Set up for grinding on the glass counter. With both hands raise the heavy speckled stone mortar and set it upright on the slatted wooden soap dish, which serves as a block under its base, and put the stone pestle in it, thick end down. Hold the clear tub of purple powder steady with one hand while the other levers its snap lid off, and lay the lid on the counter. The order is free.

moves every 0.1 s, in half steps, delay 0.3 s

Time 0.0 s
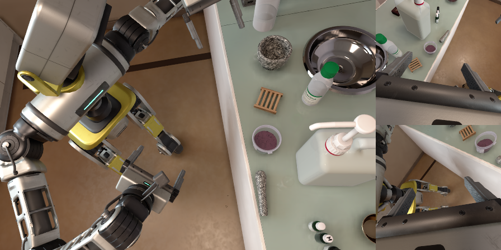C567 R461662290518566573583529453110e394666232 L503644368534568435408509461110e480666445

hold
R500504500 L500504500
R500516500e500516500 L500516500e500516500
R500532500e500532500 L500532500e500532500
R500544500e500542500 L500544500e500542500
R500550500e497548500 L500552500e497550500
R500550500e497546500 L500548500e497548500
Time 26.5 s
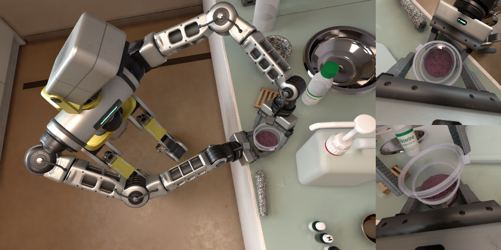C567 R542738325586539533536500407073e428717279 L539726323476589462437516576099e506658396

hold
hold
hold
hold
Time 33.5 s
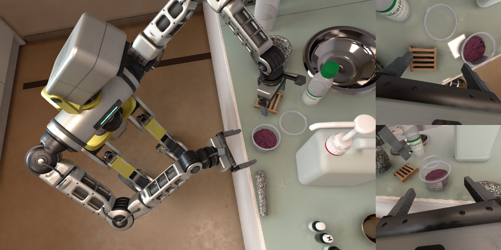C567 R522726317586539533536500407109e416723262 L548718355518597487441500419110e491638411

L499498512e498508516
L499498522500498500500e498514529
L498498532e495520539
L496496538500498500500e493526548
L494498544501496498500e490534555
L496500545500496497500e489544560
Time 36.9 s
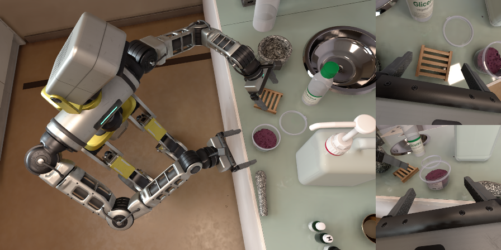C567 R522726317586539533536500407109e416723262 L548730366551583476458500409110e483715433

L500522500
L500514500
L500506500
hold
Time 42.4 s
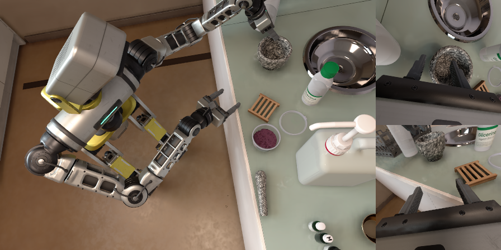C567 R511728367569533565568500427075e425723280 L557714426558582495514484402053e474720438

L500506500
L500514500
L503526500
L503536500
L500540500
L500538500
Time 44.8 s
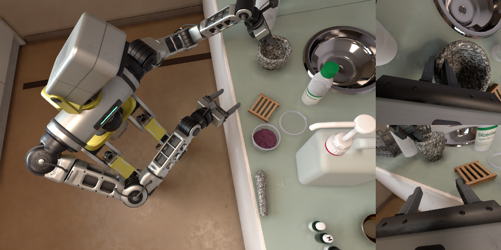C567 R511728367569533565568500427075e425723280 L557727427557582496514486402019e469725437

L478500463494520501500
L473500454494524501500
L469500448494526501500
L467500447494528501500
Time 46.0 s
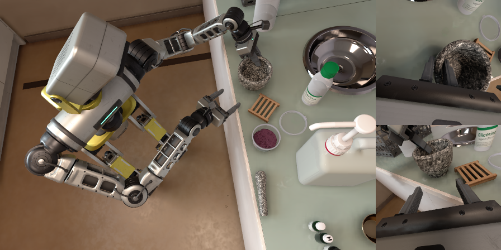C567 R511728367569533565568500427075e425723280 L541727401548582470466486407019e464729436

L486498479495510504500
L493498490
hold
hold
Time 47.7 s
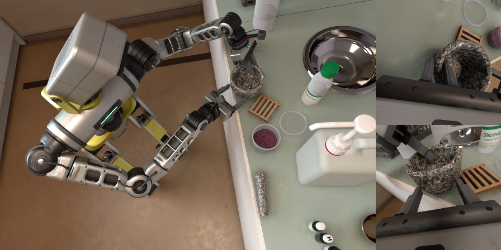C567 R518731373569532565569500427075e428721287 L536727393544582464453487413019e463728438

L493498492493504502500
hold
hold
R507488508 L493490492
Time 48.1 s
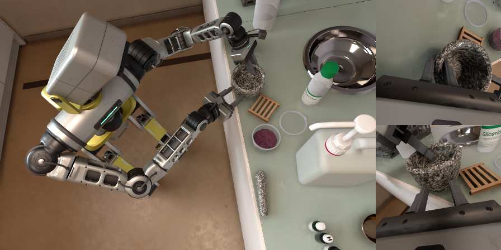C567 R517731372569533564568500427047e428721287 L537727393544583465454488412019e464728438

R508478509 L493482492
R510466507 L496466489
R510458503501502498500e515476504 L497454485493506502500e525468514
R515454494501506498500 L504450472493510502500e530450520
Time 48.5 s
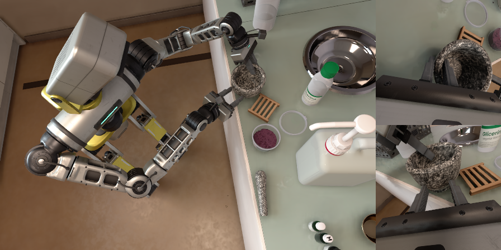C567 R518730372569533564568500427047e428721287 L537727393544583465454487412019e464728438

R522456484501510498500 L512452461492514504500e540448513
R529468472501512498500 L523460444492518504500
R535480461501516498500 L531472433493520502500
R539490456501518498500 L535482426493522502500
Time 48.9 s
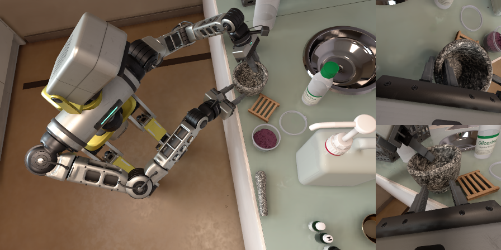C567 R519723371570533563567500426047e430717286 L539721392544583464452488413019e468721441

R537498455501518498500 L533488424493522502500
R534506463501516498500 L526494434492520504500
R526512472501514498500 L517498448490518503500
R518514486501508498500 L507504465
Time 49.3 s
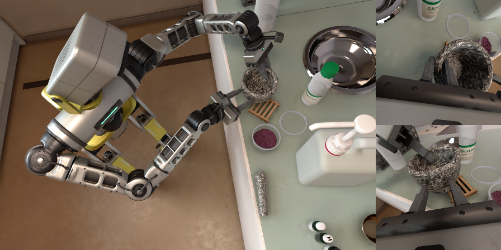C567 R525719361577533554558500418047e430717284 L547717379539583460442488419018e479709441

R514518495501504498500 L500508477492508504500
R509518502 L494508485
R506516505 L490504490
R505510506 L489498491
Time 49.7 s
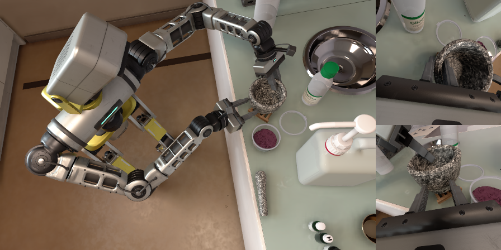C567 R530722353582533547549500413047e429719284 L553720369535583456435488425018e484698441

R505506506 L489500491
R506502505
hold
hold
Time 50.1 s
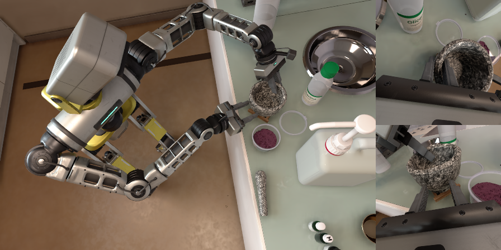C567 R530726353582533546549500413047e428721285 L554723369535582455434488426018e484698441

R506498505500500500530 L489502491494504505528
hold
R505498506
hold
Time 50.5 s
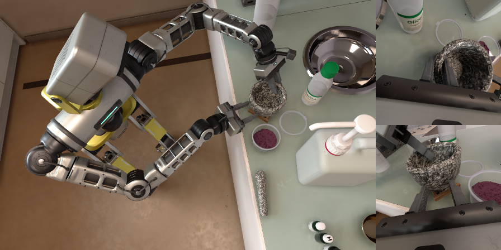C567 R530727353582533546549500413047e428721285 L554723369535582455434488426018e484698441

hold
hold
hold
R492496497 L503486502
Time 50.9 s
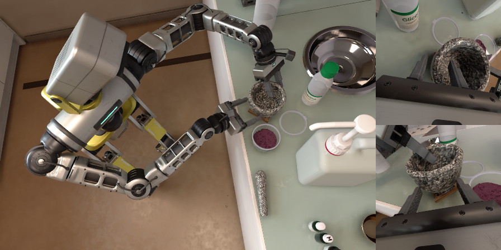C567 R531726353582533546549500413077e428721286 L552723367532582452433484428046e484699440

R483492492 L503472502
R472490481 L501454496498500499500
R461486472 L499442484494500495509
R454486465499500502500 L493438460480502490500
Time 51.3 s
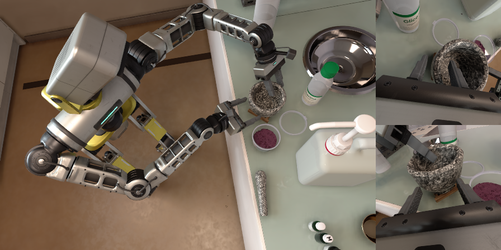C567 R530726353582533546549500413077e428721285 L553721368532582452433484428046e484699440

R451488455498500503500e473504444 L487442435468504483509
R450490447498498506500 L484452412461504478500
R450492444497498508500 L483460401463506476504
R458494450495498506500 L483476411481510483500
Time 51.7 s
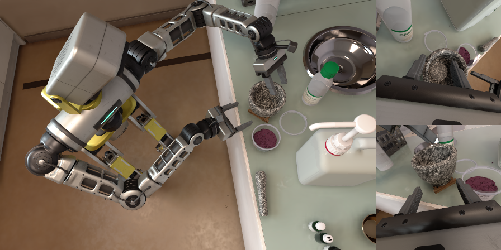C567 R521723346582534546549500413077e423724278 L552709361536574444431480430064e486695440

R466494459496498505500 L485492431497510490500e527482478
R469496461496500505500 L490500441506510495500e535512458
R469496461498500506500 L491508440515514497500
R469496461498498506500 L491516440526516500500
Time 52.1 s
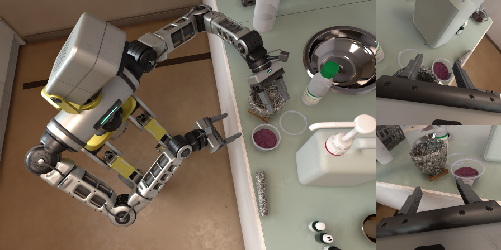C567 R510721335580538546550500413077e417724265 L548702342542556429424478438068e487698438

R469496461496498505500 L491518440532516502500
R465494458496500505500 L488522433537518501500
R456492446498500506500 L487532422544524501500
R451492439497498508500e451476445 L487542415547528501500
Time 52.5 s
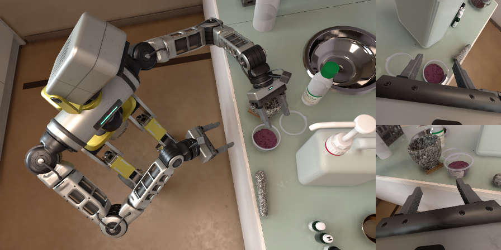C567 R503720326578542546550500414077e411722257 L546704329535566433418487445068e497703424

R449494438494498508500e450472447 L486550416546532503500
R450492441495498506500e448474453 L483550417541530506500
R453492443497498508500 L482544413534526506500
R461494452498498506500 L478536407525522507500
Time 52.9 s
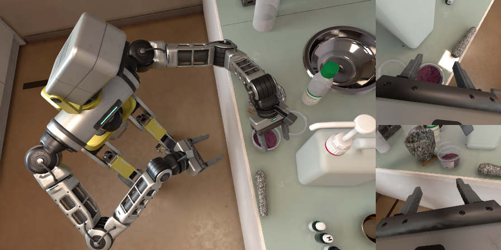C567 R493719314576547545551500414077e402719246 L543712311523586454408503460068e506702398

R473496466498500503500 L478526405520516507500
R485498481498500503500 L476520406515512509500
L479516413511510509500
L483516424510510507500
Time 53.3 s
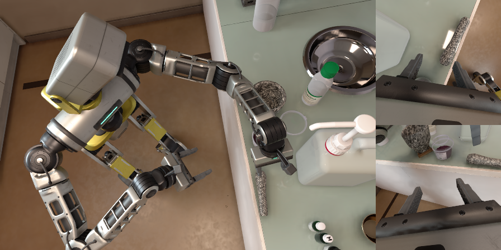C567 R484717303573552544551500414077e391714237 L538722291510596473402505480068e507697371

L487512442506508505500
R500500500 L491508463503504502500
L498504483502500501500
hold
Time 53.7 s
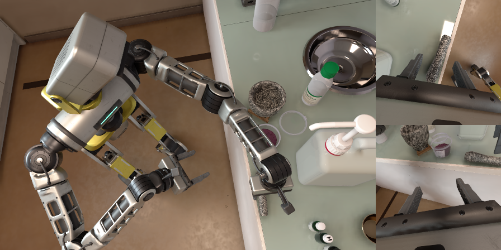C567 R482717301573553544552500414077e388713236 L533725273502598482401500489068e498688346

hold
hold
hold
L500506500
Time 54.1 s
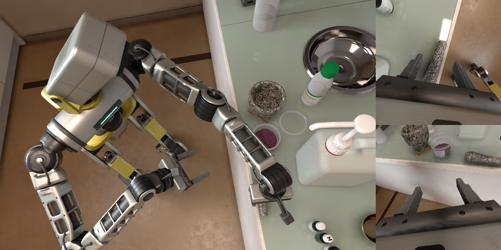C567 R482717301573553544552500414077e388713236 L533726270501599484401500490068e492683338

L500514500
L500526500500502500500
L500534500
L499538502
L499540502
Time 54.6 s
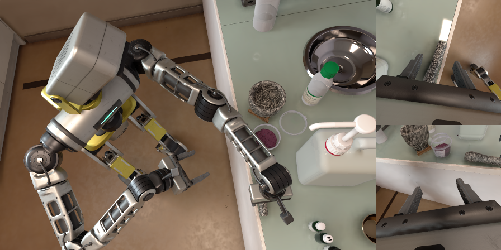C567 R482717301573553544552500414077e388713236 L533727270501599484401500489068e493684338

L500540500
L500536500498502499500
L500528500
L499518502
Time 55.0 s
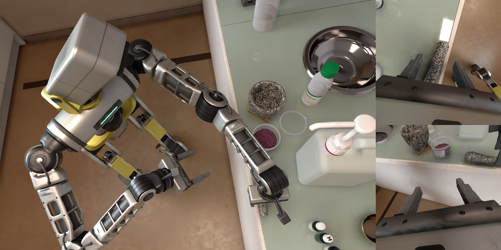C567 R482717301573553544552500414077e388713236 L533735270501599484400500490068e493689340

L498508499
L500502500
hold
L500500500500500500460
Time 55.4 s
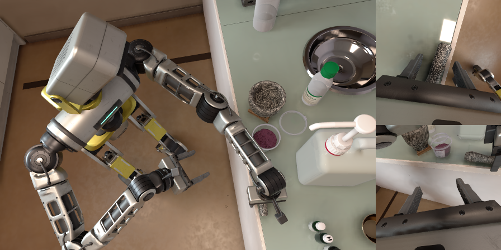C567 R482717301573553544552500414077e389713236 L532742270502599483400500491068e494693341

L500500500500500500460
L500500500500500500460
L500500500500500500471
hold
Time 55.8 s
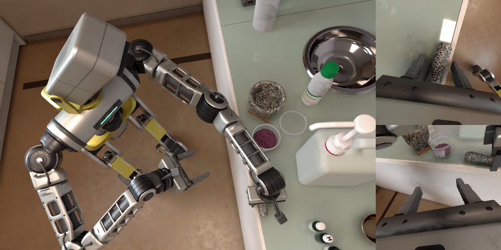C567 R482717301573553544552500414077e389713236 L532742270502599483400500491044e494693341

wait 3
L500488500
L499474502
L500450510497500500500
L500432520492502501500
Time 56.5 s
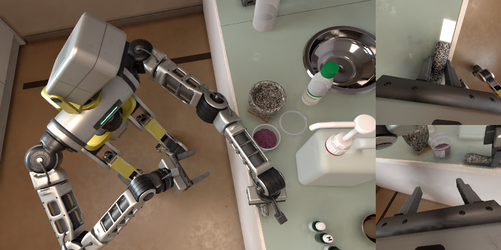C567 R482717301573553544552500414077e388713236 L532742270502599483400500491026e494693341

L499422537483504499500e541516572
L498420552476506499500e543526591
L500420563473508499500
L498420564470508500500
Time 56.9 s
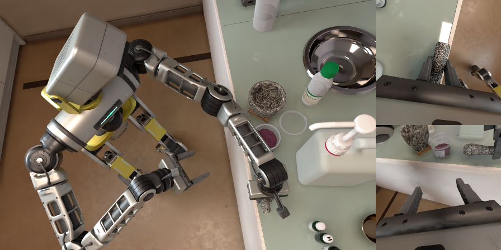C567 R482717301573553544552500414077e389713236 L532730273501597478400500492026e498692346

L500422566468506498500
L504424566468502498500
L516432571464494498500
L529440573459486494500
